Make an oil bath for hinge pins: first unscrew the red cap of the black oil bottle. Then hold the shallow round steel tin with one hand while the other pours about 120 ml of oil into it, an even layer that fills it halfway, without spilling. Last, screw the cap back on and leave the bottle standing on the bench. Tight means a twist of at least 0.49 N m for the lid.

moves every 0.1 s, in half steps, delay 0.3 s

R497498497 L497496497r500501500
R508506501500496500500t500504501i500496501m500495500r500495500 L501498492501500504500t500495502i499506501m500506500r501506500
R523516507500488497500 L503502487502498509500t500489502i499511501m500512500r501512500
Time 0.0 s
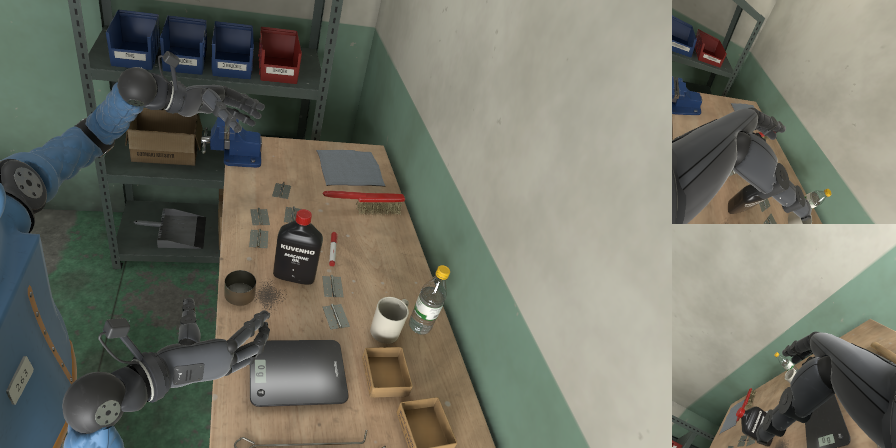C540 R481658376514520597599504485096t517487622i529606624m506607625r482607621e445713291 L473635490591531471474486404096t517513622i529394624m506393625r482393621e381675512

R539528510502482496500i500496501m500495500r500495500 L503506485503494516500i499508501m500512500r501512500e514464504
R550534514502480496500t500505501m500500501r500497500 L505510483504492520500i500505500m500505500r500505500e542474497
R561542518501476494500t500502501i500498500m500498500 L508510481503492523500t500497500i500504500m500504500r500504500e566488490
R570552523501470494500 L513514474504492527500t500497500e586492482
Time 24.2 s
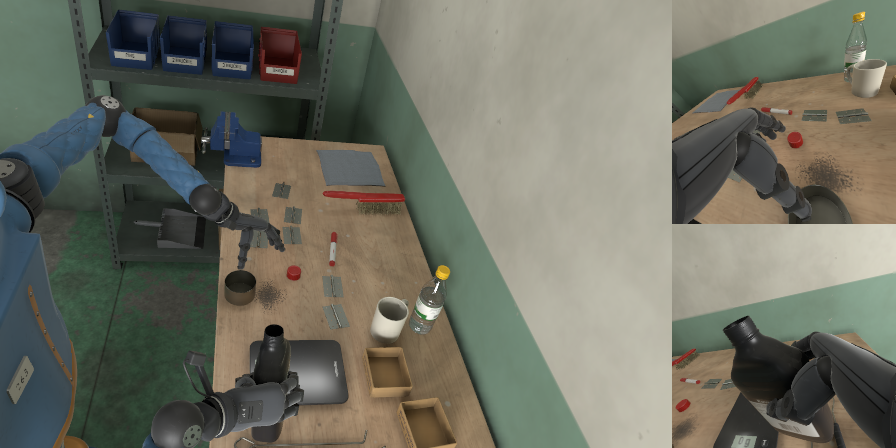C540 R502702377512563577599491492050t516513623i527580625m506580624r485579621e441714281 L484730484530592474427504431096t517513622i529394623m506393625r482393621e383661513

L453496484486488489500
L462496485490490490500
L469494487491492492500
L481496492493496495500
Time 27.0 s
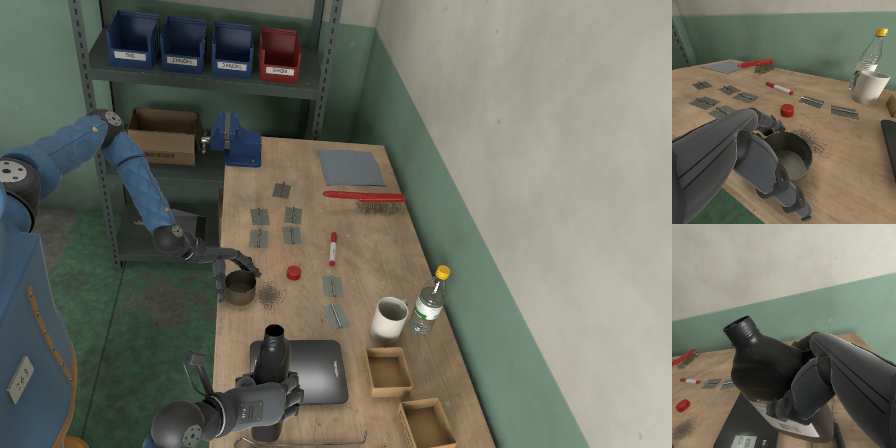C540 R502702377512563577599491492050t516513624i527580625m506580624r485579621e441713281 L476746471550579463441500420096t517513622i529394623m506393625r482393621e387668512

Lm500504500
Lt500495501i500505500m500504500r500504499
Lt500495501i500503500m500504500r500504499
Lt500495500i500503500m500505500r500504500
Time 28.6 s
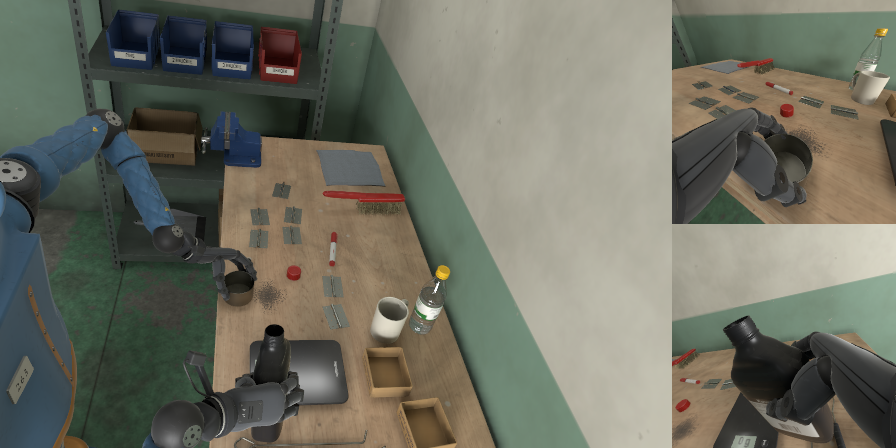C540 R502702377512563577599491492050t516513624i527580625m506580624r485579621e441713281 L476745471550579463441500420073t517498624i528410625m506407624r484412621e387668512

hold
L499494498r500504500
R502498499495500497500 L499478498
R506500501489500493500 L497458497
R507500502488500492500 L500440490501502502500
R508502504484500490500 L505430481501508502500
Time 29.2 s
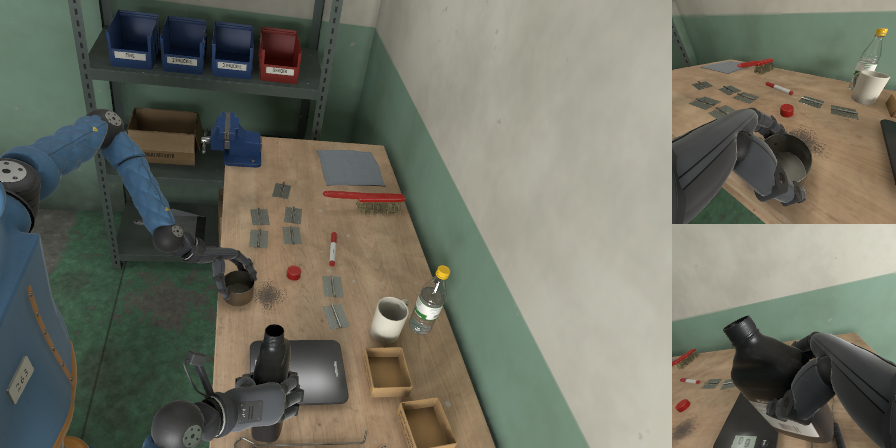C540 R502702377512564576599491492050t516513624i527580625m506580624r485579621e441713281 L476745471549579463441500420073t516498624i528410625m506407625r484413621e386667512

R509506505480500488500 L513430461502518499500
R512506506477500488500e523484512 L520436442500526500500
R513506507476500486500e525482515 L526450427500530500500e537484495
R515506506475500485500e521484519 L528464420499534498500e549484491
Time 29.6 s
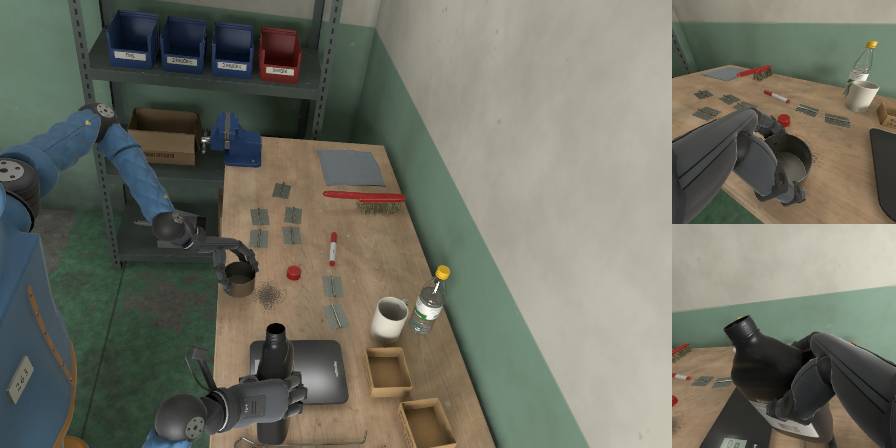C540 R504703378516570570599484493050t517513624i527580625m506580624r485579621e443712283 L477734469548579462438500421073t516498624i528410625m506407625r484413621e383665513

R513508507473502486500e519486520 L528472420500536500500e552486488
R512506508475502485500 L527474422500536500500e556486486
R510504510475500485500 L527472422499534498500e557486482
R509502508472500484500 L527474422499534498500e560480479
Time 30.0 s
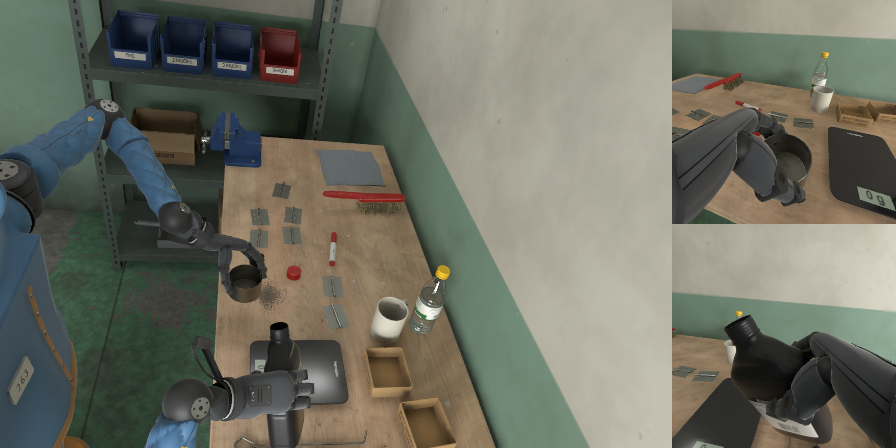C540 R508706379524580556596474497050t517513624i527580625m506580625r485579621e448709286 L482723454539579452422500437073t516498624i528410625m506407625r484413621e390661512

R503498507473500486500 L525476423502532499500
R499492508475500485500 L525476429502530499500
R496484511475500485500 L522476436500528500500
R490482510473500486500 L519480444500524500500
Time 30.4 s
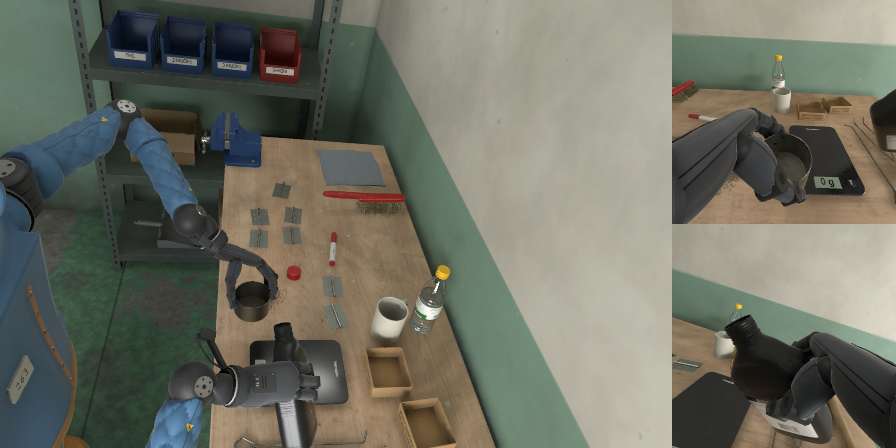C540 R511709381534587536592462504050t517513624i527580625m506580625r485579621e452705292 L489718434522579443407500463073t516498624i528410625m506407625r484413621e405657507

R490480510473500483500 L515482452500520500500
R492480509475500485500 L511484460499516498500
R492480506474500487500 L509488467499514498500e531478478
R494480505476500486500 L507490474500510500500
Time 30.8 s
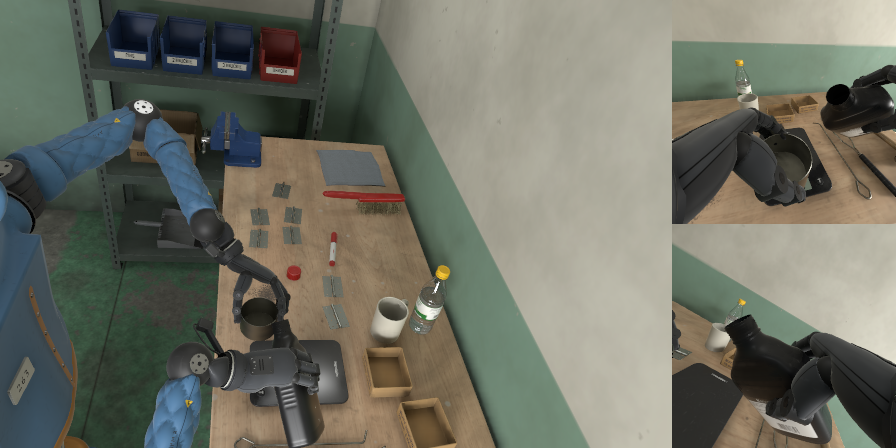C540 R512707383543588520588454511050t517513624i527580625m506579625r485579621e455703297 L493714422511579440402500481073t516498624i528410625m506407625r484413621e414653502

R493482503479500486500 L503492485
R493486503480500488500
R495486504481500490500
R495486504485500491500 Lt503476499
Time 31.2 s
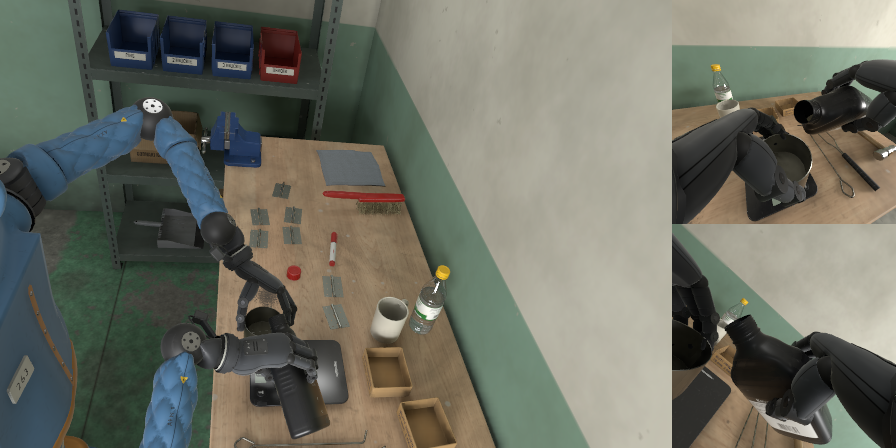C540 R511703384552585503583448521050t517513624i527580625m506579625r485579621e458698302 L496711414505579438400500492073t516498624i528410625m506407625r484413621e420648497

R496488501487500493500
R496488498489500493500e509486505
Re508490501
hold
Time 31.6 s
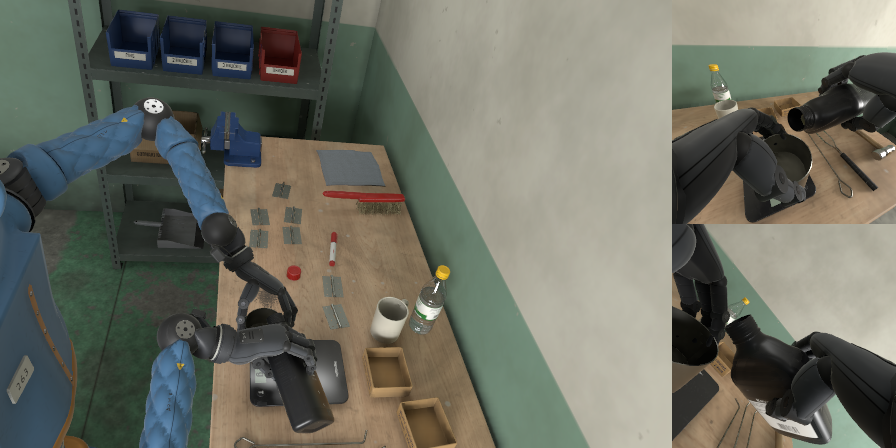C540 R510701385559581492579446528050t517513624i527580625m506579625r485579621e460695305 L496712414505579439400500492073t516498624i528410625m506407625r484413621e420648497

hold
R497494500499500498500 Lt501476499i499514500
L497496497500502500500
hold
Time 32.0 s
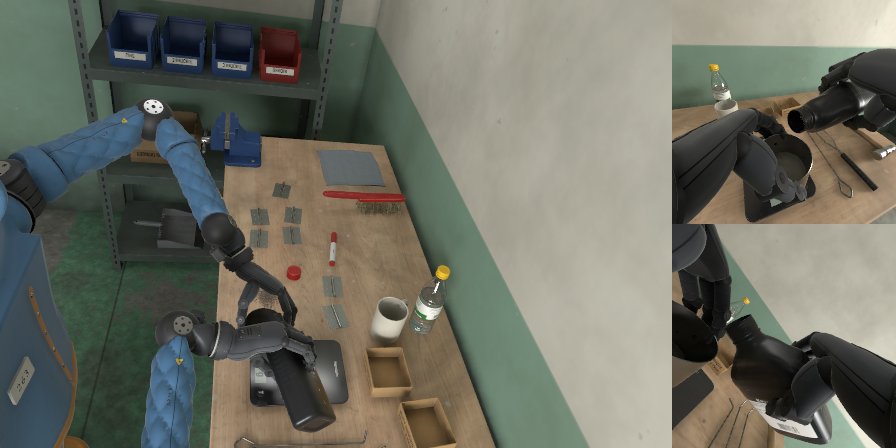C540 R510700385561579488578445531050t517513624i527580625m506579625r485579621e461694306 L496712414505579439400500492073t518498624i528410625m506407625r484413621e420648497

R497496497
hold
hold
L496498498
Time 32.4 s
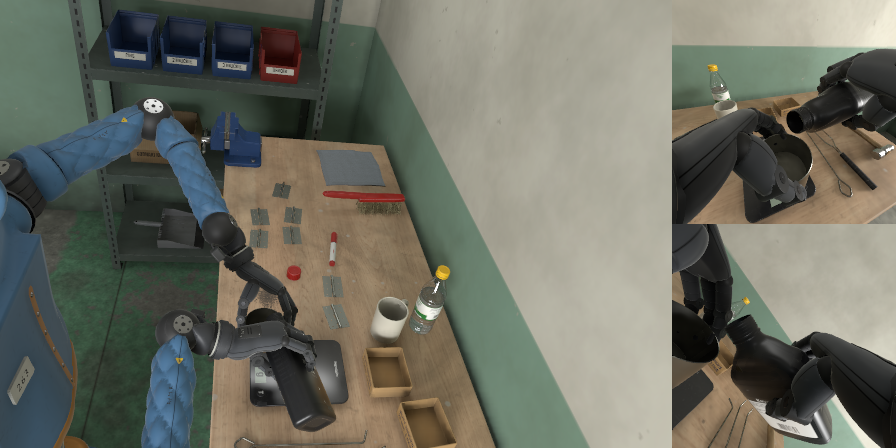C540 R510700385561578488577445531050t517513624i527580625m506579625r485579621e461694306 L496711414504579438400500493073t518498624i528410625m506407625r484413621e420648497

Lt500477499i499514500
L497498497
hold
hold
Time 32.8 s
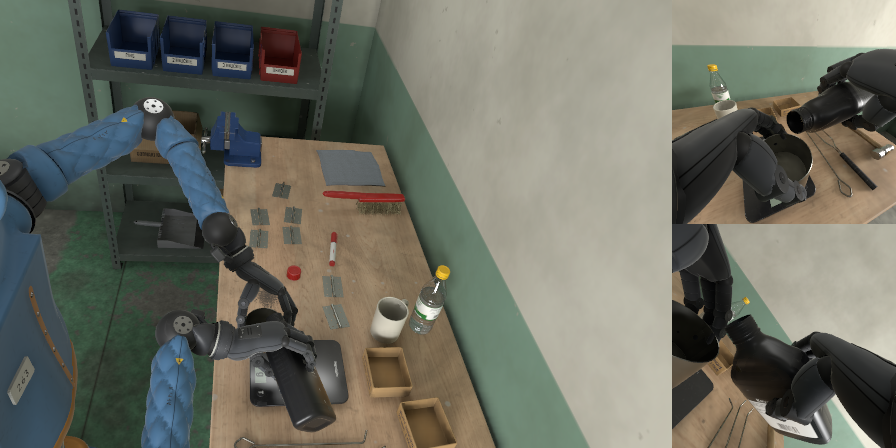C540 R510700385561578488577445531050t517513624i527580625m506579625r485579621e461694306 L495712414504579438400500493073t517498624i528410625m506407625r484413621e420648497

hold
R496490501493500495500
R494484502485500491500t504546485i499474494r499494499
R494482502482500491500
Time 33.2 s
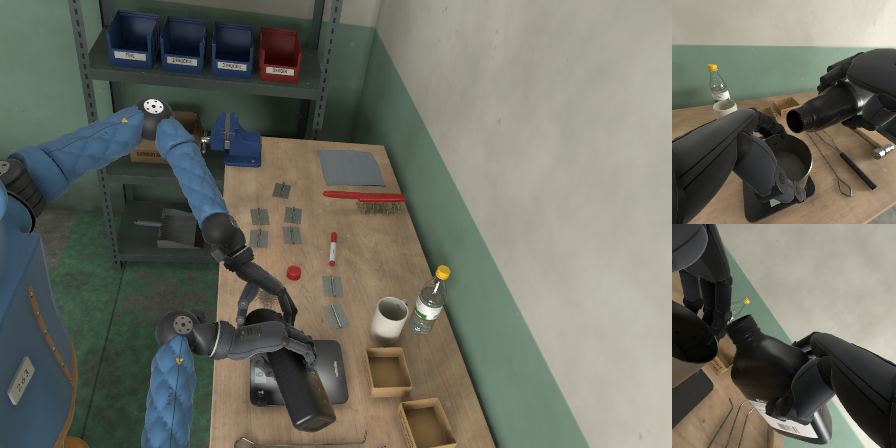C540 R510700385561578488577445531050t517513624i527580625m506579625r485579621e461694306 L496712414504579438400500493073t516498624i527410625m506407625r484413621e420648497

R494484502484502490500
R496488501
R496492498496500498500
hold
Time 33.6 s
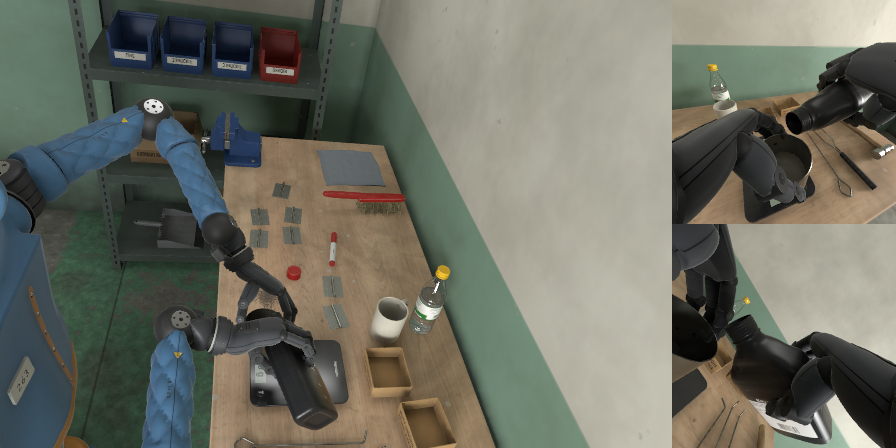C540 R510698386565574480575444536050t517513624i527580625m506579625r485579621e462691309 L495712414504579438400500493073t516498624i527410625m506407625r484413621e420648497

hold
hold
hold
R497490500496500495500
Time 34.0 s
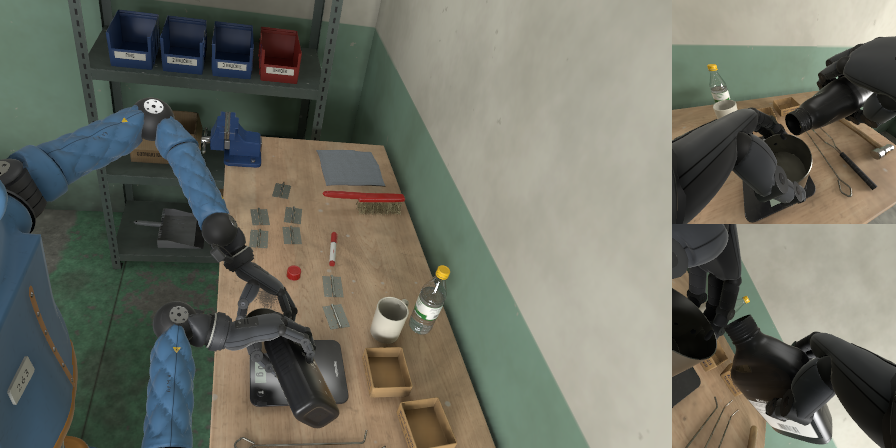C540 R510697386566572477574444538050t517513624i527580625m506579625r485579621e463690310 L495712414504579438400500493073t516498624i527410625m506407625r484413621e420648497

R496486501492500493500
R496488501493500495500t503546485i499474494r499494499
hold
hold
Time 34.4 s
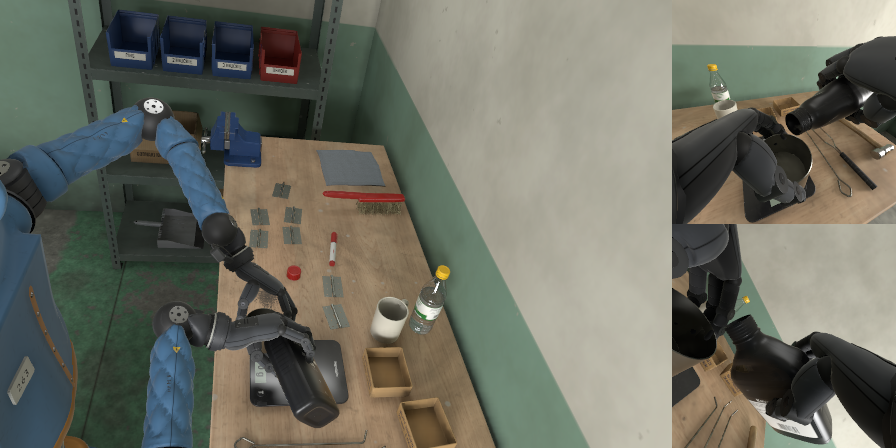C540 R510697386567571476573444539050t517513624i527580625m506579625r485579621e463690310 L496712414504579438400500493073t516498624i527410625m506407625r484413621e420648497

hold
hold
hold
R497490500495500497500
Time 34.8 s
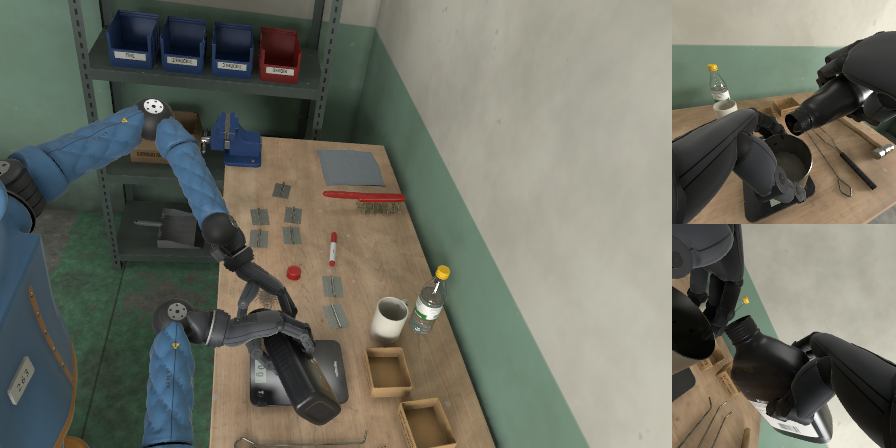C540 R510696386568569474572444540050t516513624i527580625m506580625r485579621e463689311 L495712414504579438400500493073t516498624i527410625m506407625r484413621e420648497

R496486501491500495500
R496488501493500495500
R496494498
R496496498
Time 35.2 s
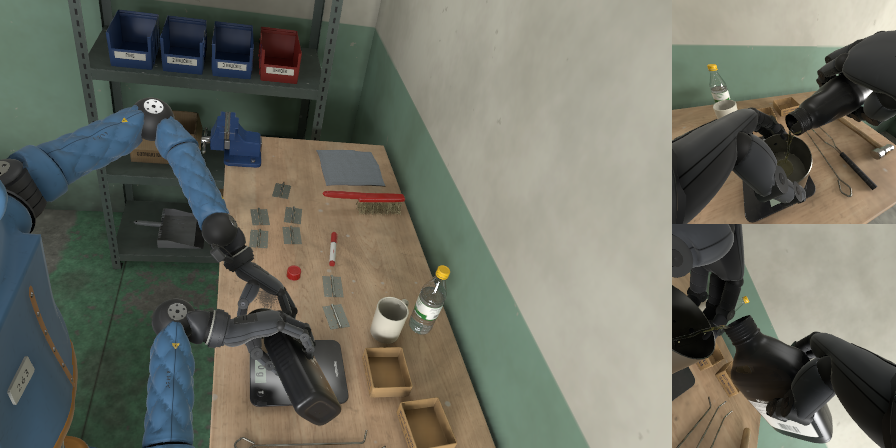C540 R510695386568568473572444541050t516513624i527580625m506580625r485579621e463689311 L495712414504579438400500493073t516498624i527410625m506407625r484413621e420648497

Lt502476500i499513500m500508500
Ri499475494r499494499
Ri499475494r499494499
Ri499475494r499494499
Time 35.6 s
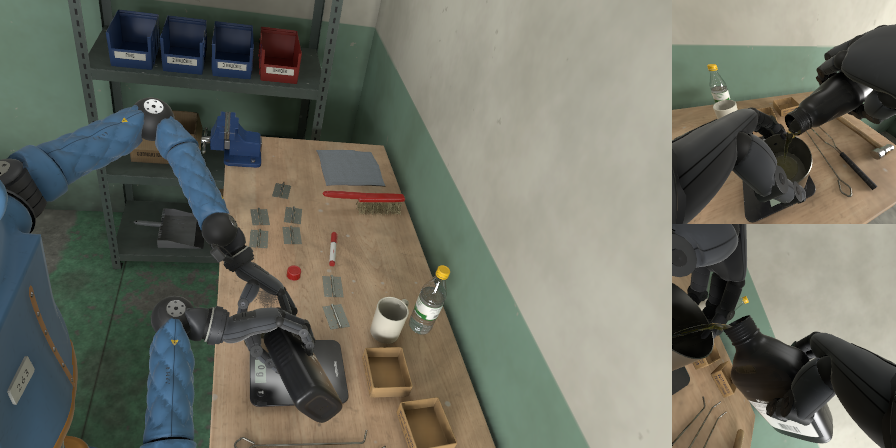C540 R510694387570566471571444543050t516513624i527580625m506580625r485579621e463688312 L495712414504579438400500493073t516498624i527410625m506407625r484413621e420648497

R496492498496500498500i499475494r499494499
R496490501493500495500i499475494r499494499
R496490501i499475494r499494499
Ri499475494r499494499
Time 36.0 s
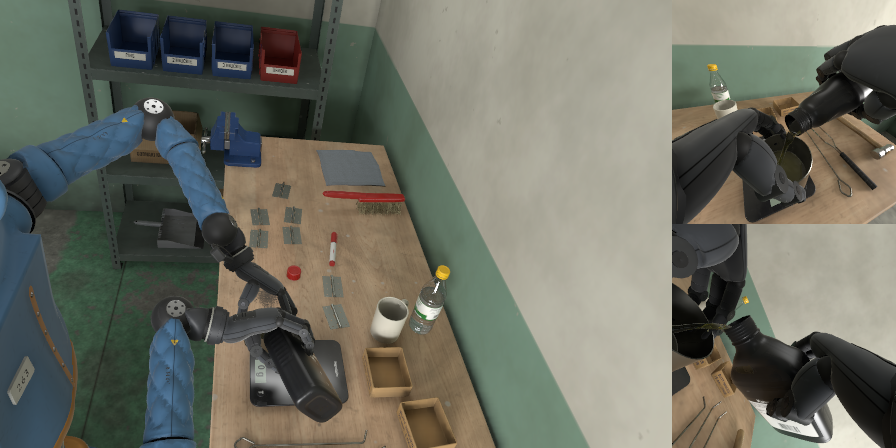C540 R510694387569566471571444543050t516513623i527580625m506580625r485579621e463688312 L495712414504579438400500493073t517498624i528410625m506407625r484413621e420648497

R497494497500500500500i499475494r499494499
R497496497i499475494r499494499
Ri499475494r499494499
Ri499475494r499494499
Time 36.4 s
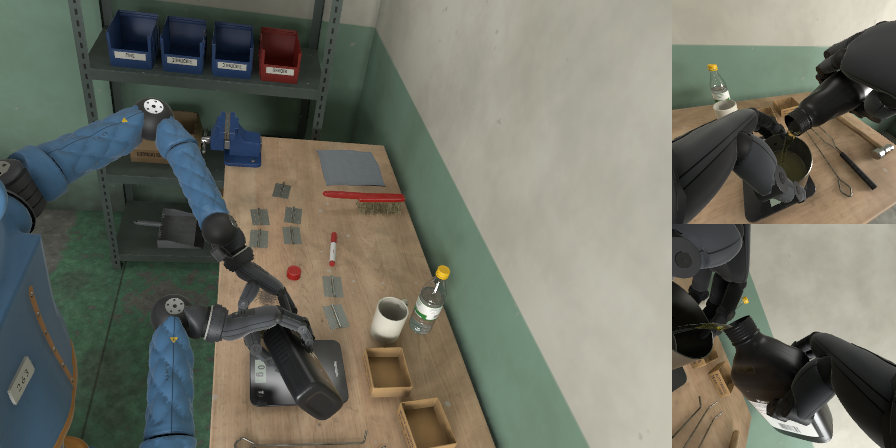C540 R509693387571564469570444545050t516513623i527580625m506580625r485579621e464687313 L495712414504579438400500493073t517498624i527410625m506407625r484413621e420648497

Ri499475494r499494499
R496494498497500497500i499475494r499494499
R496492498496500498500i499475494r499494499
R497492500t505546485i499475494r499494499
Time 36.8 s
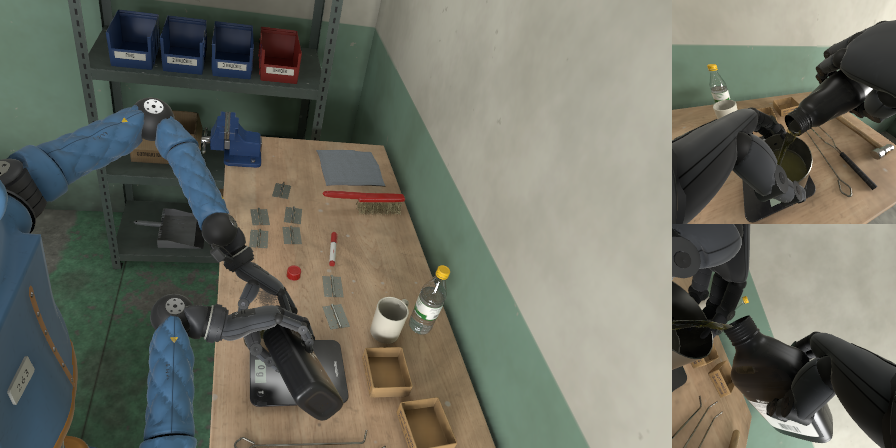C540 R509693387570564469570444545050t516513623i527580625m506580625r485579621e464687313 L495712414504579438400500493073t517498624i527410625m506407625r484413621e420648497

Ri499475494r499494500
Ri499475494r499494500
Ri499475494r499494499
Ri499475494r499493499
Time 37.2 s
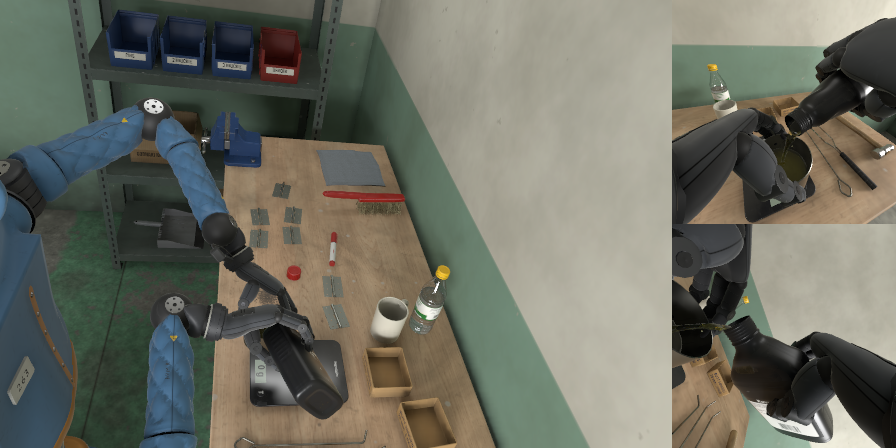C540 R509693387571563468570445546050t516513623i527580625m506580624r485579621e464687313 L495712414504579438400500493073t517498624i527410625m506407625r484413621e420648497

Ri499475494r499493499
Ri499475494r499494499
Ri499475494r499494499
Ri499475494r499494499
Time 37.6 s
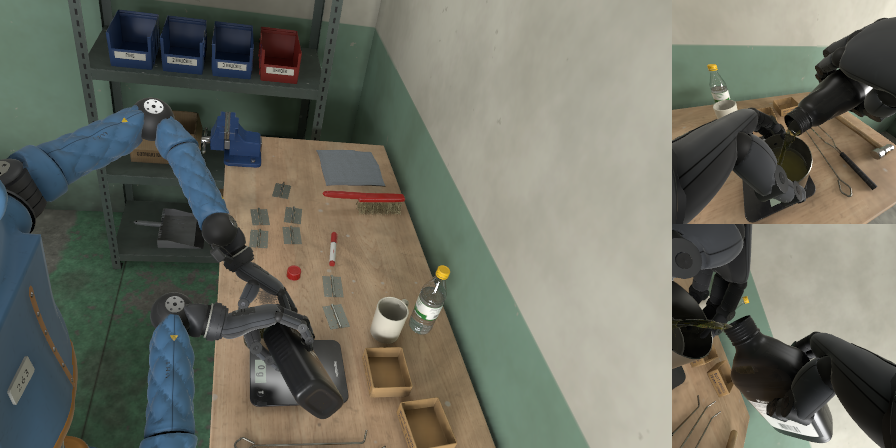C540 R509693387571563468570445546050t516513623i527580625m506580625r485579621e464687313 L495712414504579438400500493073t517498624i527410625m506407625r484413621e420648497

Ri499475494r499494499
Ri499475494r499494499
Ri499475494r499494499
Ri499475494r499494499
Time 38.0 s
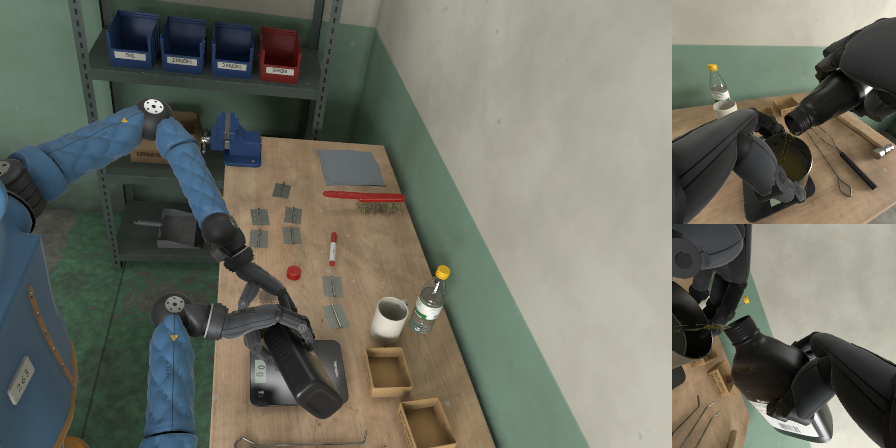C540 R509693387571563468570445546050t516513623i527580625m506580625r485579621e464687313 L495712414504579438400500493073t517498624i528410625m506407625r484413621e420648497

Ri499475494r499494499
Ri499475494r499494499
Ri499475494r499494499
Rt506546485i499475494r499494499
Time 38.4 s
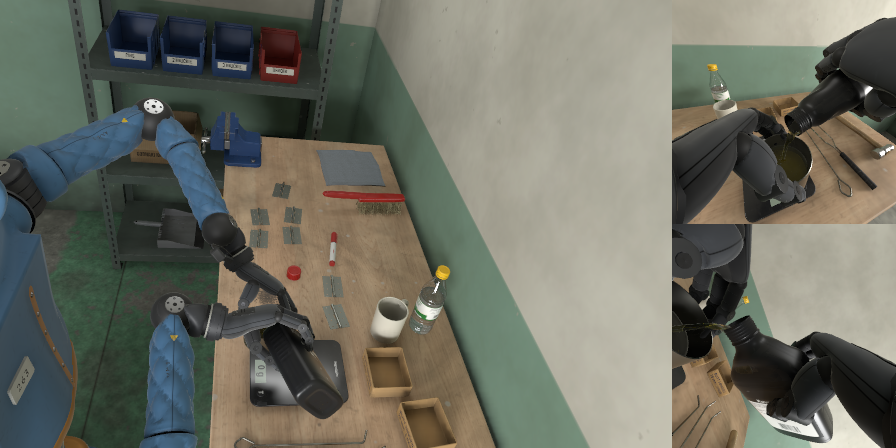C540 R509693387571563468570445546050t516513623i527580625m506580624r485579621e464687313 L495712414504579438400500493073t517498624i527410625m506407625r484413621e420648497

Ri499475494r499494500
R498504494508500504500i499475494r499494500
R499516493519500508500i499474494r499494500e496514483
R501520492522500511500i499474494r499493499
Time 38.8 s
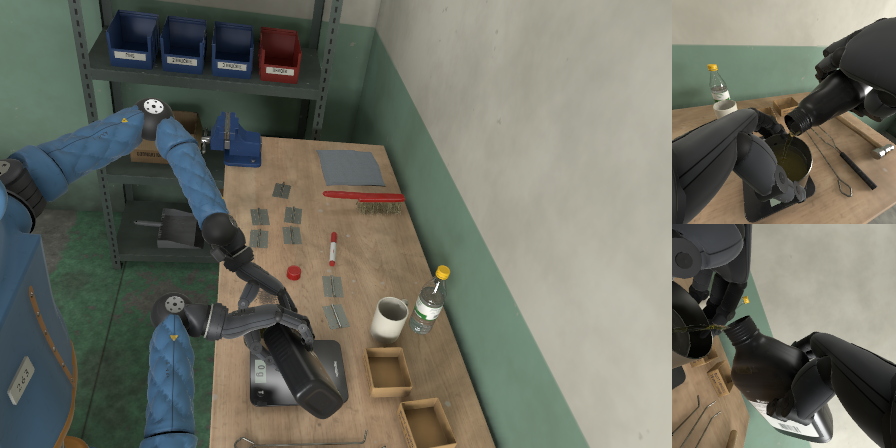C540 R509693387571563468570445546050t517513624i527580625m506580624r485579621e464687313 L495712414504579438400500493073t517498624i528410625m506407625r484413621e420648497

R502516490522500511500i499474494r499493499
R501514492519500510500i499474494r499493499
R499512493516500507500i499475494r499494499
R499510493513500507500t504546485i499474494r499494499
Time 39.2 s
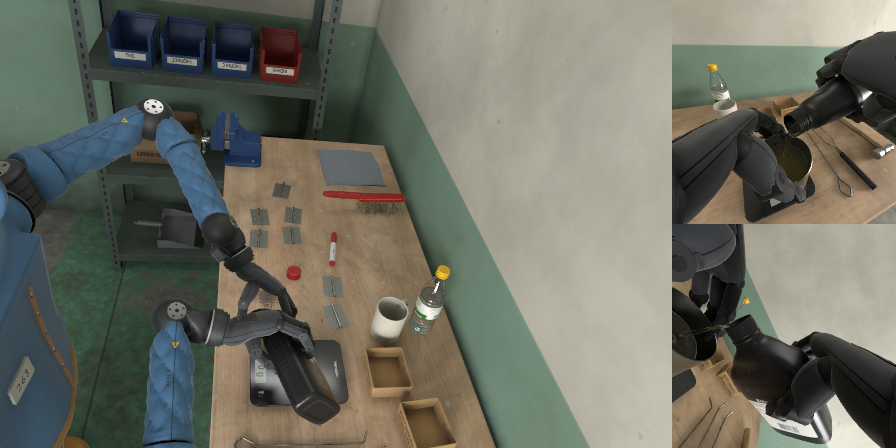C540 R510697386566571477574444538050t517513624i527580625m506579625r485579621e463691310 L496712414504579438400500493073t517498624i527410625m506407625r484413621e420648497

R499508493512500506500i499474494r499494499
R499502496507500502500i499474494r499494499
Ri499475494r499494499
R496496498500500500500i499475494r499494499
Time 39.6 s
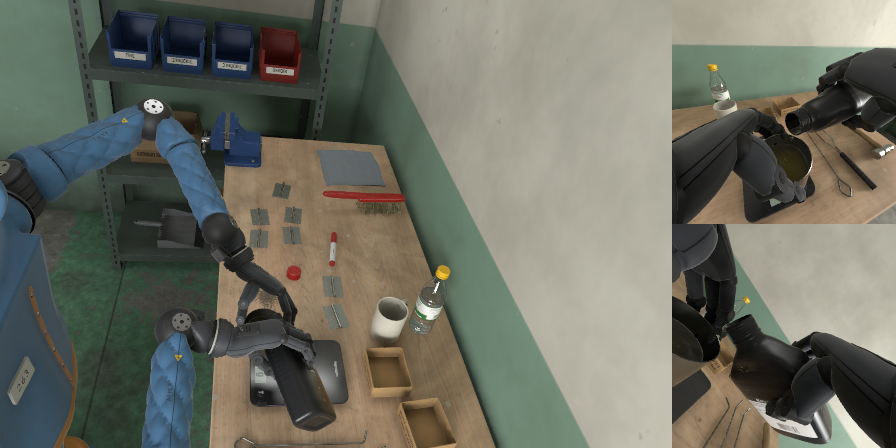C540 R510701385561577485577445532050t517513624i527580625m506579625r485579621e461694307 L495712414504579438400500493073t517498624i527410625m506407625r484413621e420648497

Ri499475494r499494499
Ri499475494r499494499
Ri499475494r499494499
Ri499475494r499494499 Lt503476499i500514500r499503500
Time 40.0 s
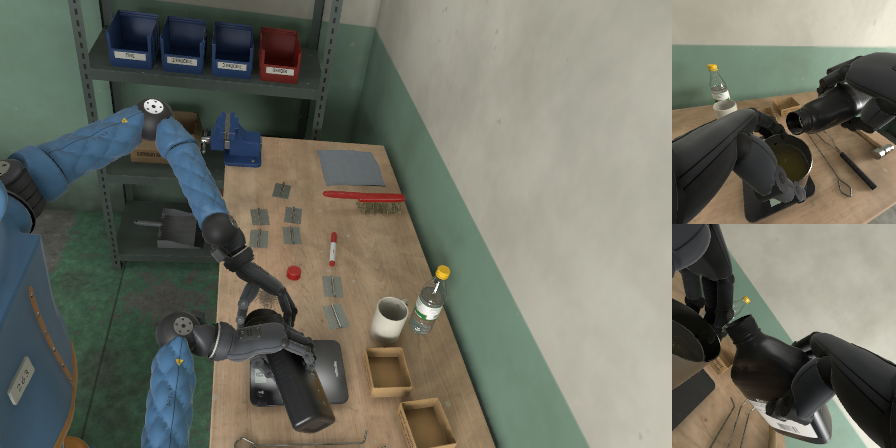C540 R510701385560579488578445530050t517513624i527580625m506579625r485579621e461695307 L496712414504579438400500493073t517498624i527410625m506407625r484413621e420648497

Ri499475494r499494499
Ri499475494r499494499
Ri499475494r499494499
Ri499475494r499494499
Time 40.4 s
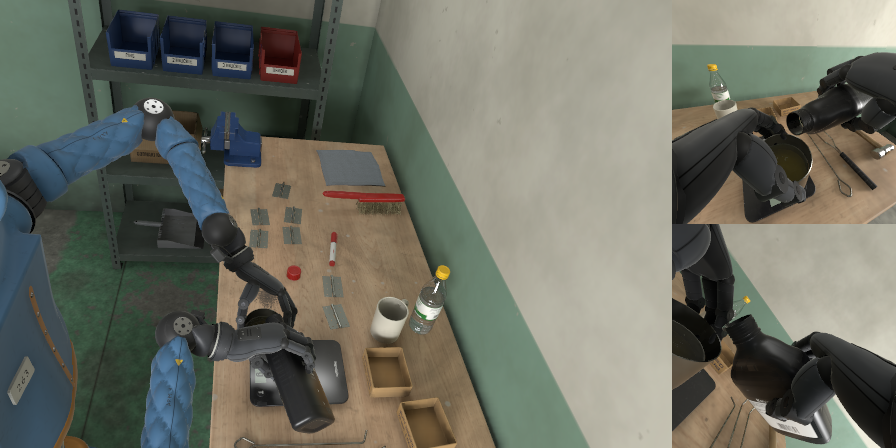C540 R510701385560579488578445530050t517513624i527580625m506579625r485579621e461695307 L496712414504579438400500493073t517498624i527410625m506407625r484413621e420648497

R499498498503500500500i499475494r499494499
R499500496508500504500t503546485i499475494r499494499
R499504493513500507500i499475494r499494499
R499506493518500509500i499475494r499494499
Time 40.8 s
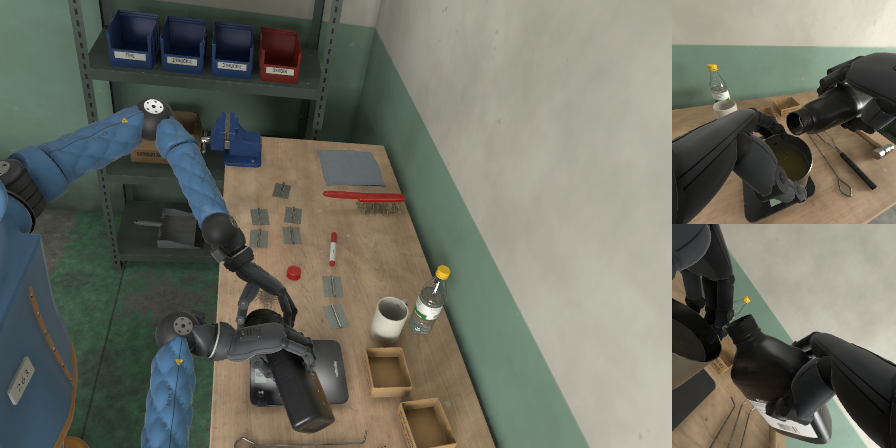C540 R510701385560579488578445530050t517513624i527580625m506579625r485579621e461695307 L495712414504579438400500493073t517498624i528410625m506407625r484413621e420648497

R501508492523500512500i499475494r499493499
R502512490527500514500i499475494r499493499e488516476
R501512489530500514500i499475494r499493499e487518472 L496498501500498500500
R503512487531500516500i499475494r499493499e483522470 L493500508500494500500t501477499i500514500r499503500
